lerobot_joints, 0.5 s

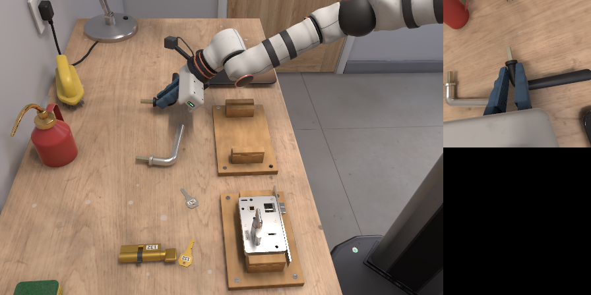R joints -12 62 54 48 -18 -148, 331 -721 38, 51 -54 -67, -72 -69 0, 17. Torso joints 865. Camera 788 -169 616, -54 -42 -73, -65 76 4
{"j1.pos": -12.0, "j2.pos": 62.5, "j3.pos": 53.7, "j4.pos": 48.0, "j5.pos": -18.4, "j6.pos": -147.7, "grip.pos": 17, "t1.pos": 864.7}

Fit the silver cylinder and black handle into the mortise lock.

{"j1.pos": -12.9, "j2.pos": 62.6, "j3.pos": 54.2, "j4.pos": 47.1, "j5.pos": -18.0, "j6.pos": -146.2, "grip.pos": 0, "t1.pos": 915.8}
